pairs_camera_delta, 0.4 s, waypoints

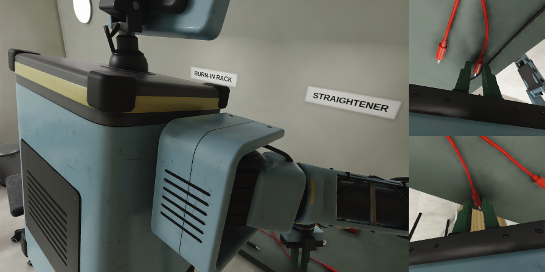R 286 394 672, -3 100 10, 99 2 12, 20. L -4 286 892, -38 79 48, -35 36 -86, 20. Base. Camera 641, 7 -91 -40

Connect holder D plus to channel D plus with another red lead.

R: position x=+0 y=+11 z=+5 rotation rx=+0.1 ry=+0.3 rz=+0.1 | L: position x=+2 y=+0 z=+8 rotation rx=+0.0 ry=+0.0 rz=-0.1 | base forward=+0 left=+0 turn_left=+0.0
